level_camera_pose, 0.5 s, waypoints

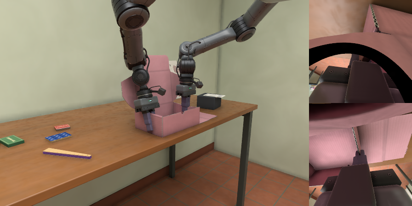R 150 270 1066, -1 100 1, 72 0 69, 2. L -12 298 881, 21 95 -22, 72 0 69, 14. Base. Camera 326, 0 22 98, 100 0 0
R537568516499600501572500569002 L497575470521595478572500569014 B500500500

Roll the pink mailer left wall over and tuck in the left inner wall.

R539571516500600500572500569000 L498581469521595478572500569010
